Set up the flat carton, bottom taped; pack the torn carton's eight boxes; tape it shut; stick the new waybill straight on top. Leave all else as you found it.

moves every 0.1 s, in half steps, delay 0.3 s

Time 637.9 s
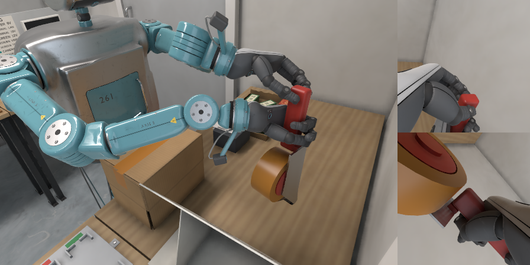C535 R549568341573499432568514572000t537572595i520534602m505532572e427573356 L540553353554546429421497438016t515467624i521436625m504436625e497558438

Rt491485501i499537496
Rt496496500i499524495m500498500
Rt496497500i500510498
Ri500498501m500501501
Ri500491504
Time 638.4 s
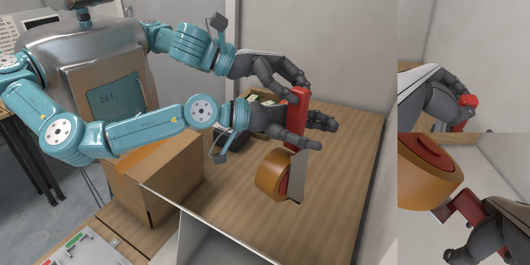C535 R549568341573499432568515572069t518511624i520606622m504585624e428573356 L540553353554546429421497438016t514467624i521437625m504436626e497558438

Ri500487504
Rt500499500i501485503
Ri501486502
Ri501487501
Ri500490501
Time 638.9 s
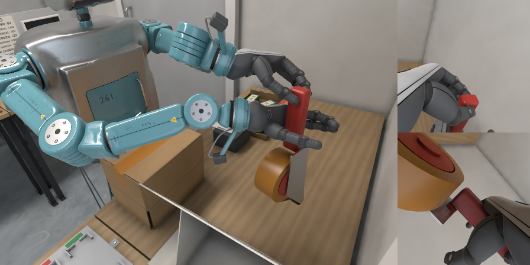C535 R549568341573499432568515572069t515509624i520601624m504585625e428573356 L540553353554546429421497438016t514467624i521437625m504436626e497558438

Ri500492500
hold
hold
hold
R482502517i500501500 Lt506469486
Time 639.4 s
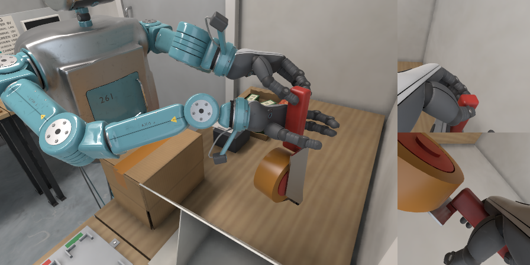C535 R549568341573499432568515572061t515508624i521583626m504586625e428573356 L540553353554546429421497438016t514467624i521437625m504436626e497558438

R461502537 Le504492503
R439500556i500502500
R425494564i500502500
R412472548i500502500
R407448521 L500498504
R412436498 L504500516500504500500
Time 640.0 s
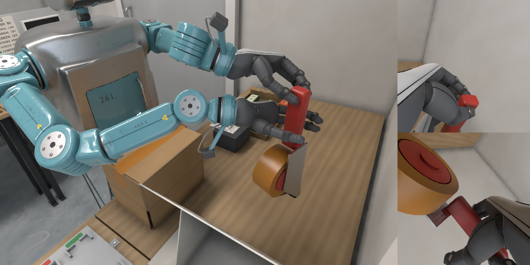C535 R542568348573499432568515572061t516508624i521583625m504586625e423580354 L540553353554546429421497438016t513467624i521437625m504436626e498557438

R429438487 L509500529501508502500t508468486
R449450487 L517502548501514502500
R465464490 L522504565503520501500
R482482496 L528506585503524501500e573538599
L534508600503528501500e572534620
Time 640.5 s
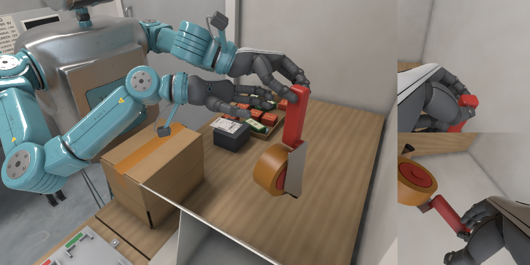C535 R520556353573499432568515572062t516508624i521585625m504586625e410582345 L541553356552546428420497441016t514467624i521437625m504436626e501559441

L538514611503532501500e565538640
L541522617503536501500e551540657
L540532619501538502500e533538669
L539538618501538502500e515530677
L538542616500536500500e496516676
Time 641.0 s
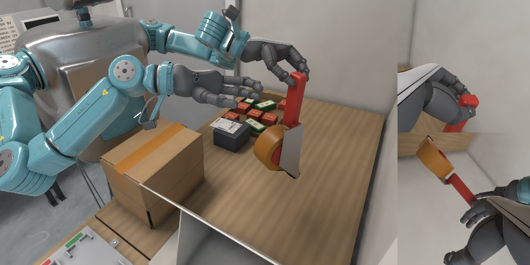C535 R515552351573499432567515572062t516508624i521585625m504586625e407579342 L548555378534548419408498460016t514467624i521437625m504436625e519569469

L539544613500536500500
L537550610500536500500
L535556606499534503500
L534556600499532503500
R499500498 L532552592498530501500
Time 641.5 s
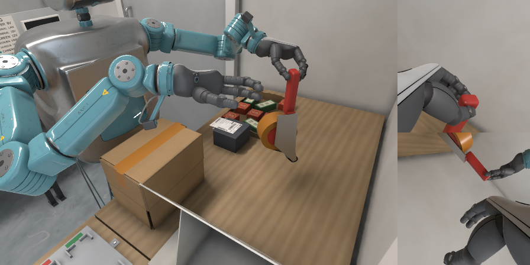C535 R516552351573499432568515572062t516508624i521585625m504586625e407579342 L557566408506549413400498493016t514467624i521437625m504436625e521575513

L520546544510524497500
L498542471527518492500
L474538411543514490500e546532404
L463530383548510487500
L458524377549508485500
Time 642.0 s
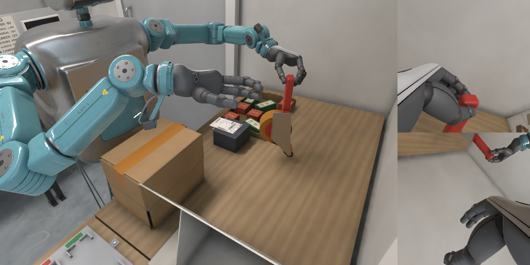C535 R515552351573499432568515572062t516508624i521585625m504586625e407579342 L564581431482551416402498520016t514467624i521437625m504436625e512568539

L454528382548506483500
L452544387548506483500
L451552390547508481500
L448562396547508481500
L448574405547508481500e474490361
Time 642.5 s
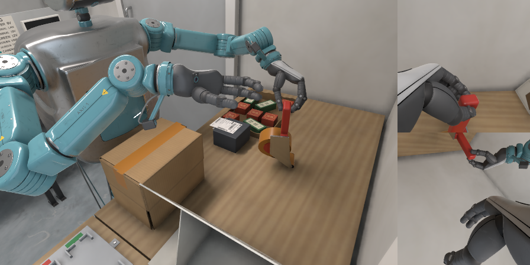C535 R515552351573499432568515572062t516508624i521585625m504586625e407579342 L557590408482579442404499529016t515468624i521437625m504436626e523574507

L453588423548506480500e461492371
L461600441550506479500e448502380
L474612469550504479500e443516399
L491620496549504478500e443526422
L502618517546502479500e446534438
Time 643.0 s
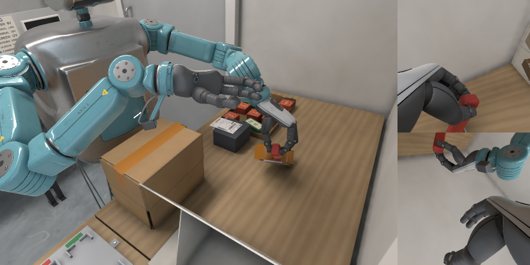C535 R515552351573499432568515572062t516508624i521585625m504586625e407579342 L543610380496599486407502536016t516468625i521438625m504437625e519573469

L507610526541500482500e445536450
L510592526533500486500e447534458
L510574526526500488500e452528467
L507556521519500492500t502467485m500508497
L507542517513500495500
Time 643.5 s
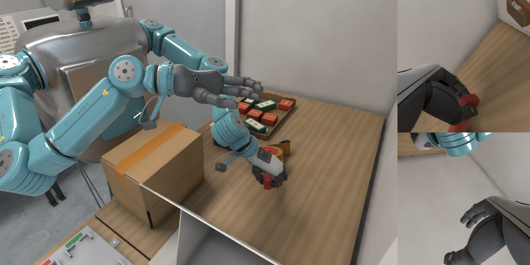C535 R516552351573499432568515572062t516508624i521585625m504586625e407579342 L541639380515595528408503540015t518469625i521437625m504438625e504579449

L503526510508500498500
L502510504504500498500
Lt502468486i499521491m500510495
hold
hold
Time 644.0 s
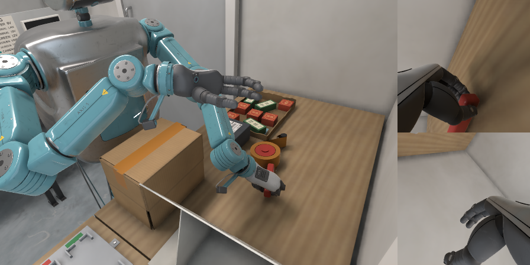C535 R515552351573499432568515572062t516508624i521585625m504586625e407579342 L544652386521588543409503540015t518468624i521437626m504437625e493585442

hold
hold
L501502502
hold
Lt502469487i500522491
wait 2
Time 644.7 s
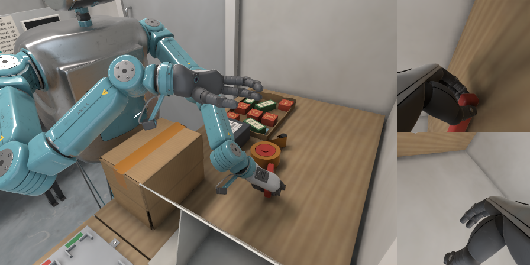C535 R515552351573499432568515572062t516508624i521585625m504586625e407579342 L544652386522588543409503541015t517467624i520436625m503437625e493585442

Lt500478491i499516494m501508497
Lt500493498i499505499m500502499
Lt500501500i500499500m500499500
L502500499t500501500i500499500m500499500
Lt500502500i500498500m500499500
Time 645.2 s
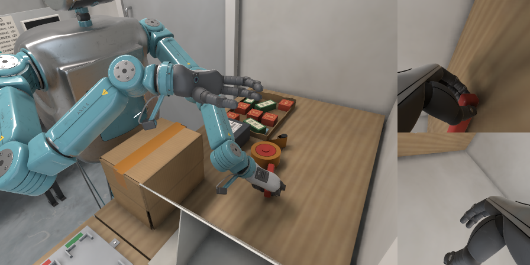C535 R515552351573499432568515572062t516508624i521585625m504586625e407579342 L544653386522588543409503540016t517467624i521436625m504437625e493585442

Lt500502500i500498500m500498500
Lt500507500i500494500m500494500
Lt499508500
Lt499505500i500498500m500497500
hold
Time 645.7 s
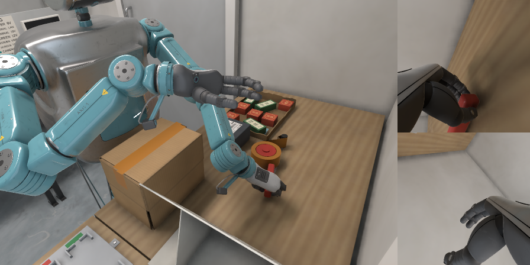C535 R515552351573499432568515572062t516508624i521585625m504586625e407579342 L544653386522587543409503540022t517471624i521433626m504434626e492585442

hold
hold
L496486493
L491470484
L488456477
L488452477
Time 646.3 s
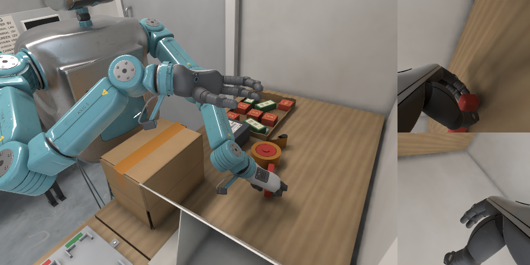C535 R515552351573499432568515572062t516508624i521585625m504586625e407579342 L544653386522587543409503540032t516477624i521430626m504430626e492585442

L488454479
L489462481
L494480489
L498492496
hold
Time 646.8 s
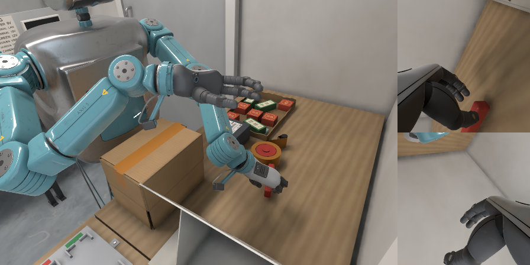C535 R515552351573499432568515572062t516508624i521585625m504586625e407579342 L541642381522588543409503541032t516477624i521430626m504430626e492580439

hold
B499500500
B492494501
B481483502
B471473502
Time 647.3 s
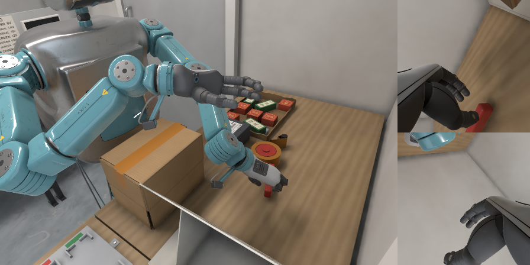C535 R515552351573499432568515572062t516508624i521585625m504586625e407579342 L540639379522587543409503541032t516477624i521430626m504430626e492579438

B466469502
B467471503
B475478503
B488489501
hold
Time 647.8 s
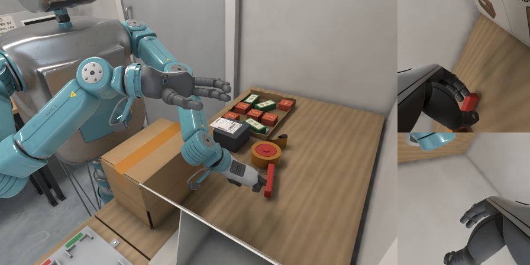C535 R498551351573499432567514573062t516508624i521585625m504586625e393579342 L523639380522587543408503540032t516477624i521430626m504430626e477579438

hold
hold
hold
hold
hold
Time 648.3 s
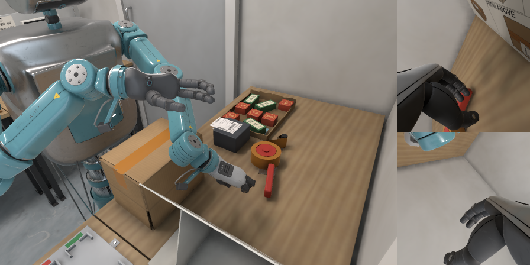C535 R493552352574499433567515573062t516508624i521585625m504586625e384579341 L518640380521587543408503540032t516477624i521430626m504430626e468579438

hold
L500500500
hold
hold
R492508502509498500500t500505500i500495500m500496500 L508492516500500513500t499503500i500497500m501497500
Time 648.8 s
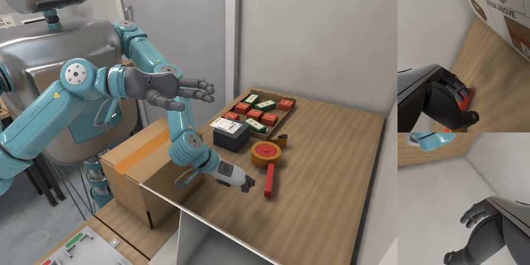C535 R493552352574499432567515573062t516508624i521585625m504586625e384579341 L518639380522587543408503540032t516477624i521430626m504430626e468579438

R481516503518498500500m500495500 L518480534499498528500t499507500i500493500m501493500
R472524503527496499500t500505500i500495500m500495500 L532468556496498543500
R463532504533494498500t499504500i500496500m500495500 L538460571495498555500
R454540504541494496500t500504500m500499500 L542452582495498564500
R448546505548492497500t500515498i500490499m500495499 L539450586492498570500
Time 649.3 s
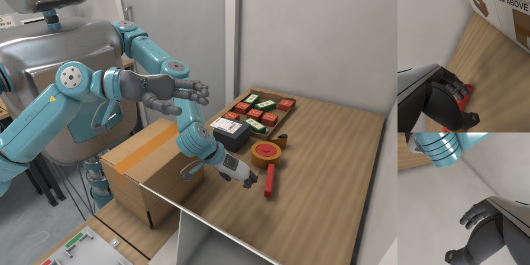C535 R490554352575505434566508575055t516512624i521581625m504582625e383581341 L519637385510590543408491539041t515481624i521425626m504425626e474577442

R446548504553492497500t500501500i500498500m500499500 L533452587481498571500
R446548504553492497500i500502500 L527454585471498568500
R450546504553492497500 L519456587464498565500
R452544503554490496500 L513456588460498560500
R451544501554490496500 L507458589451496553500
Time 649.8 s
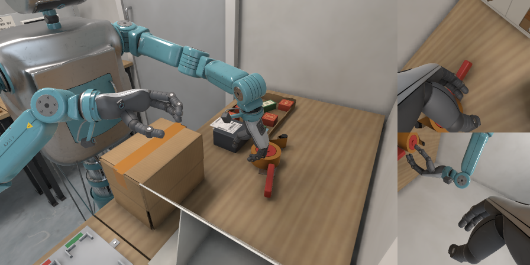C535 R479565353579526444561478576038t515522624i521573625m504577625e369592341 L526626403462585536424449541046t515484624i521423626m505423626e490571459

R451544501553492497500 L500460589445492545500e524532621
R450548504554492499500 L493462590442490540500e507544628
R449550502554490499500 L489464590438488537500e492552625
R448552501554490496500 L484470585435482528500
R451548506552490495500 L480474577436478516500
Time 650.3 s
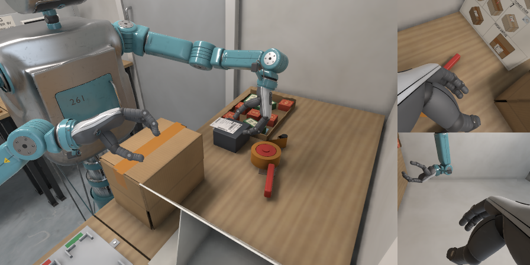C535 R464579356584546472554439558047t515516624i521578625m504578625e350600343 L527613427421561499454441567046t515484624i521423626m505423626e498574485

R462538509542492498500e443416462 L480482560449480507500
R471530497530498500500e465398455 L481490542462484502500
R474526489525500500500e479416468 L484496529469486501500e462520565
R475524495524498498500 L484498529470486500500
R472528503529494498500 L478500532467484497500
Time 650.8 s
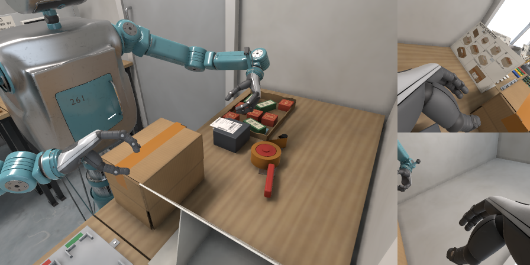C535 R452590358586550500548418530047t515516624i521578625m504578625e330592341 L523604445416537460450475583046t515484624i521423626m505423626e491588518

R466536505535492497500 L471504534460478492500
R460542501542492498500 L463510536454472486500e405562555
R454548504548492497500 L450518534453466475500e379580542
R450554504553492497500 L440530528456460465500e359590521
R448556505553490497500 L430540510462460455500
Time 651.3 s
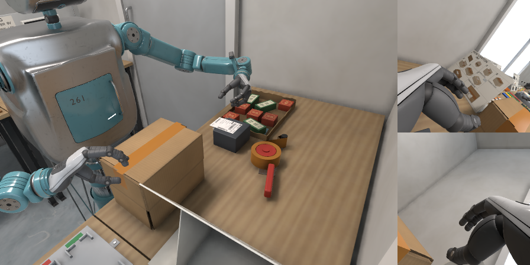C535 R444598358587547517546412508047t515516624i521578625m504578625e325579337 L518604452426525437436504577046t515484624i521423626m505423626e478595535

R450556504553490497500 L424548489469464446500
R464560508546492498500 L417554460477472440500
R478564514538494498500 L413558440483480439500
R494564519522496499500 L420556431488486448500e417540424
R504558520 L434552436492492459500e448520453
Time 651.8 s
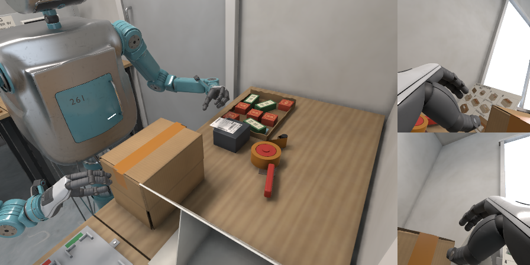C535 R431612360586530542544415470047t515516624i521578625m504578625e321581339 L502613454461520410428554543046t515484624i521423626m505423626e443617537

R509546518 L454542448496496475500e480506484
R509534513 L469534464e496500500
R506518508 L483520482e502498504
hold
R500500500 L500500500
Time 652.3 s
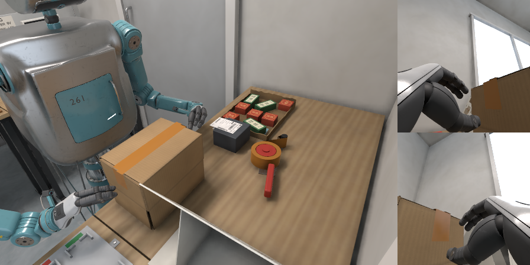C535 R431626365585523548544420460047t515516624i521578625m504578625e326591342 L485626438479523405449580531046t515484624i521423626m505423626e423626522

hold
hold
hold
R501500497
hold
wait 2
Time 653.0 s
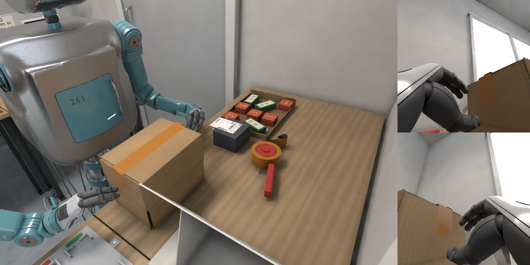C535 R431628366585523548545420460047t515516624i521578625m504578625e328593342 L484628437479524405449580532046t515484624i521423626m505423626e423626522

R507500510 L491500487
R512500518 L484500474e497502499
R513500520500502500500 L480498472e497500499
R512500518 L483498477500502500500
R511500517 L485500481
R510498515 L489498483
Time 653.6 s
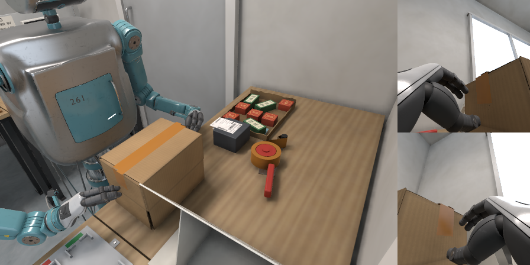C535 R432628367585523548545420460047t515516624i521578625m504578625e328594343 L482628434478524405449580532046t515484624i521423626m505423626e423626522

R506480508506496503500 L493480490502504508500
R503462505516492512500 L494464494505508518500t502500500
R504452503528490528500i501499500 L494454494516510534500i501499500
R502454504540490540500 L494456494527510551500t504500500
R500466504548490547500t502500500e478444480 L494466494532508560500t505500501e604430605
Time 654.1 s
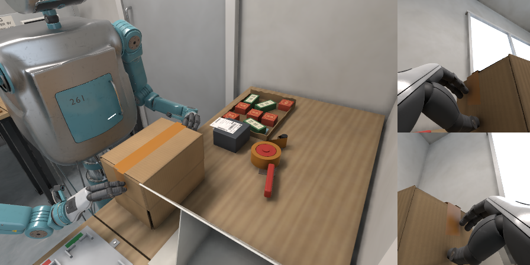C535 R435626370585523548545421459047t514516624i521578625m504578625e329595343 L480626430477524406448579533046t512484624i521423626m505423626e422626522

R500478504551492548500 L494478492533508562500i501499500e632406599
R502486504551494548500t503500500i501499501 L494484492533506562500e655378578
R500488504550494546500 L491486491530504561500t506499500e661358548
R501494506545496542500 L490494494527502556500i500498500e641362518
R502502508540498537500 L493502495526502549500t507498500
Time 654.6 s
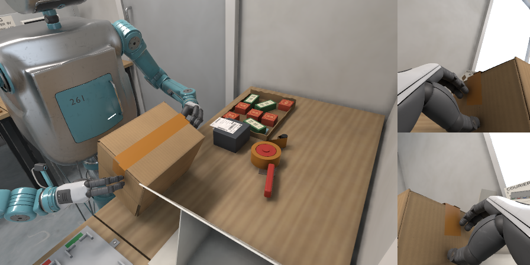C535 R434617370571530564570460441047t514516624i521578625m504578625e323581338 L479617430458531415425540552047t513485625i521423625m505423626e444612544

R503506510536498533500t504499501 L493506495524500544500
R503506510529498525500 L492506498519498535500i501498500
R503504510524498519500i501497500e516486492 L493506499513498529500t507498500
R505506509521498518500e526474484 L492506498511498526500t508499500
R504506507521498518500t505498501e533462480 L491508496513498525500
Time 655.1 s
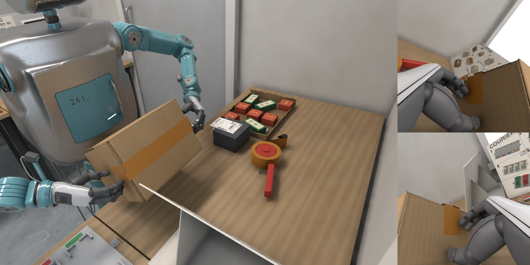C535 R433616370559527576576511436047t514517624i521579626m504578625e321575337 L478616429441527423419489558047t513484624i521423625m505423626e476581548

R504506507520498516500t505498501e535458481 L491506496512498523500t508499501
R504504507521498518500i502496500e537460480 L489508497513496525500t509499501
R506504506522500520500t505497500i502496499e541458483 L489510497514496526500i500499501
R506502506522500520500t506497500i501496499e542456485 L491510496515496528500i499500501
R506500506522500520500e544458488 L491514496515496528500
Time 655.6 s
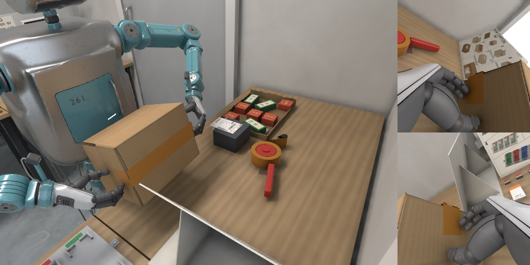C535 R433618370555522580572536440046t514517625i521579626m504578625e326567333 L478617429436522426424464555047t514484624i522422625m505423626e483571544

R506500506523502522500e544458490 L491514496517496527500e516484480
R506504506521502523500e545460494 L493516495519496526500e518484479
R506504508520502525500t504500501e537474496 L495516496520498525500i500501500e520480474
R508504507520502525500e520492499 L500516496521498527500t503500501
R507506510518502520500t503500501i499500501e512498498 L499516494523496531500t501500501
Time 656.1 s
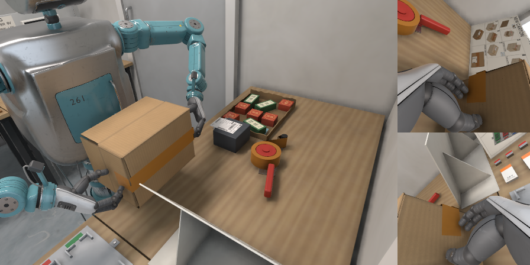C535 R432619370553516583564558449048t516514624i522576625m504578625e337554329 L477618429433515427434442548047t518484624i521421626m505423626e487564540

R507504510509502513500 L496520493531496540500t500501501
R506500511t502500500i499501500 L495518491534498543500t499502500
Ri500501500 L495512491524498528500
Rt501499500 Lt500501500
Rt500498500 Lt501500500
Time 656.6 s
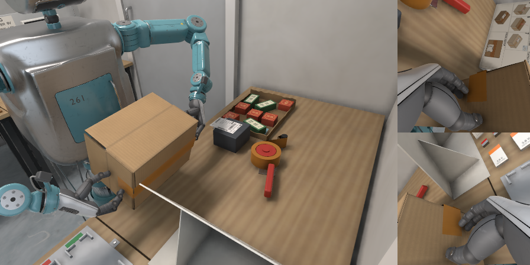C535 R432621370551511585549577460046t517516625i521576626m504578625e343549329 L477621429431509428456416532046t518483625i521422626m505423626e491562535

Lt501499500
Rt500497500
hold
Rt500496501
hold
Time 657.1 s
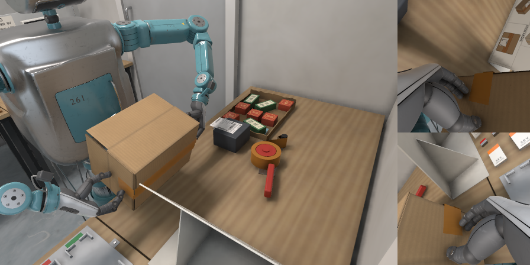C535 R432622370551512585548578460045t516518624i521578625m504578625e343549329 L477622429431507428467409523048t515485624i521422626m505423626e493561532

Rt500496501
Rt500496500 Lt503499501
Ri501501500
Rt500495500
Lt503498500
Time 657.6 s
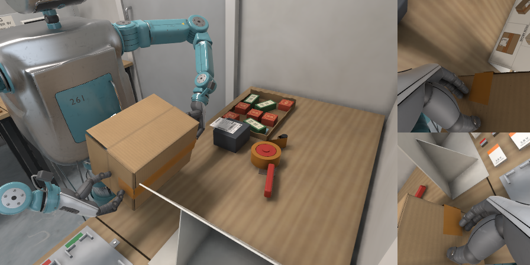C535 R432622370552512585548578460045t515517625i521577625m504578625e343549329 L477623429431507428467409523047t514485624i521422626m505423626e493561532

hold
hold
Lt503498500
Rt501496500 Li500501499
Ri500501500
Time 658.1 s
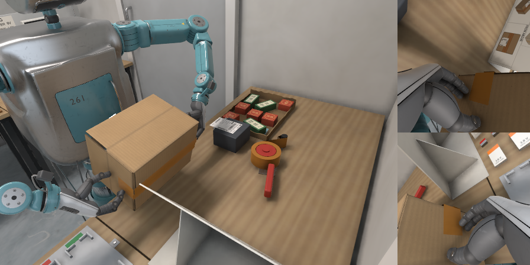C535 R432622370552512585548578459046t515516624i521577625m504578625e343549329 L477623429431507428467409523047t515484625i521422626m505423626e493561532

Lt503499500
hold
Li500499500
R505496509501498497500t501500501m500499500
R506496511496498493500t501506500i500496500m500498500 L494500492497500495500t503500501
R505498513494498489500t501511499i500493500m500497499 L493500490494500489500t503501501
R505496513495500491500t502512498i500491499m500497499 L491498491495502491500
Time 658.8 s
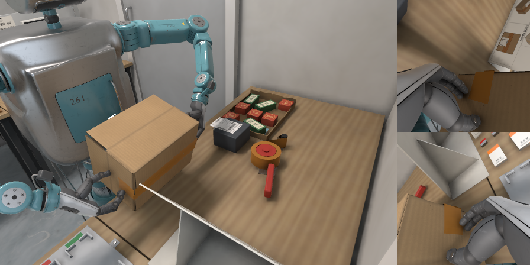C535 R433622370552512585548578459049t515514624i521579625m504578625e343549329 L477623429431507428467409523045t515483624i521423625m505423626e493561532

Rt502508499
Rt502502500i500496500m500501500
Rt502497501i500501500 L490498490t501503500i501502501
R506500511499498498500t502495502i500503501m500502501 L490500490497502499500t500504500
R505508513492498493500t502494502 L488514490492502493500
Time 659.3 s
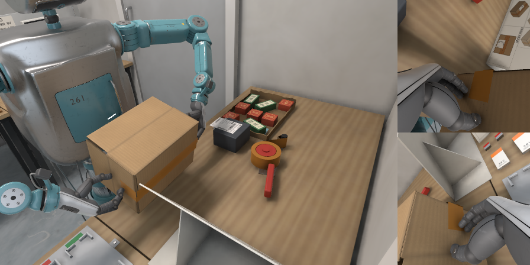C535 R433621370552512584552574457035t514524623i521573624m504574624e340553329 L477623429431509428462411526045t517482625i521421625m505423626e492561533

R505518513486500487500t502494501i500505501 L488530490484502488500t499505500
R506530515482500483500m500501500 L488544490480504484500t499505500i500502500
R505540513480500484500 L490552490480504484500t499505500
R504542512484500486500t502494501 L490552490484502486500t499505500
R504540512490500490500 L488546490488502490500
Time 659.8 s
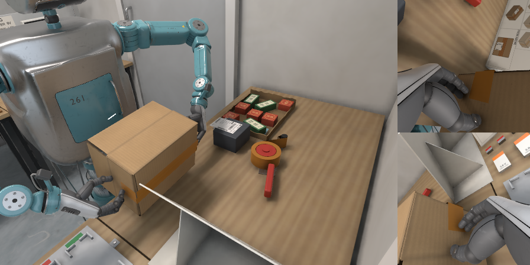C535 R433625370553514584557567452036t513523623i520571624m504577625e337557329 L478627429432508427456416531045t517483624i521422626m505423626e492564533

R506532511 L488534490t499504501i501500501
R506522511 L488524490i501499501
R506510511 Lt499503501
R506502511 L488502490i501498500
Li501497500
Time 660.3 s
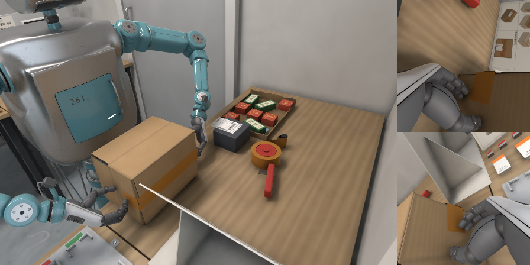C535 R432635371555518582562557446040t512520623i520573625m504577625e332573333 L478639429432508427449424539046t515485624i521424626m505423626e489577534

Lt499502500
R505498509 L491498491i501496500
R501498502 L496498500e494508506
R493496490 L504496507499502498500
R483490477 L515490508496502488500
R477486469t501498500i501502500 L522482502492502477500t500499500i499500500
